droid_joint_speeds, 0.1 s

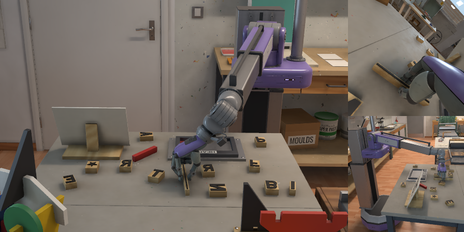R joints 15 82 304 -38 -70 77, 829 -320 21, 1 -2 -100, 12 -99 2, 10, tips 15 34 122, 24 61 123, 6 59 124, -9 32 78, -19 32 71. Torso joints 710. Base. Camera 2071 -275 673, -94 -6 -34, -6 100 0

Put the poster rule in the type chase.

[0.00, 0.00, 0.000, 0.00, 0.00, 0.00, 1.00, 0.011, 0.087, -0.035, -0.013, -0.047, -0.007, 0.000, -0.045, -0.011, 0.000, 0.000, 0.000, 0.010, -0.010, -0.010, 0.000, 0.000, 0.000, 0.00]
